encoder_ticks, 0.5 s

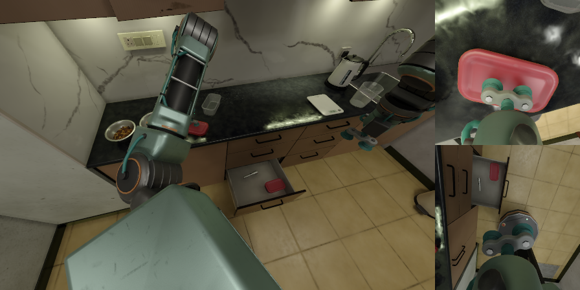R joints 136 -7 51 72 62 -57 -13, 556 2 1099, 0 0 -100, 0 -100 0, 40. L joints 122 28 -50 100 -35 -20 -6, 367 606 815, 3 -5 -100, 51 -86 6, 40. Torso joints 630. Camera 97 57 1422, 38 45 -81, 77 -64 0
3599,1967,2632,2864,2759,1399,1897,40,3434,2364,1476,3185,1646,1822,1982,40,630

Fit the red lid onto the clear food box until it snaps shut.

3599,1967,2631,2864,2759,1399,1897,40,3403,2378,1501,3173,1654,1844,1984,0,630
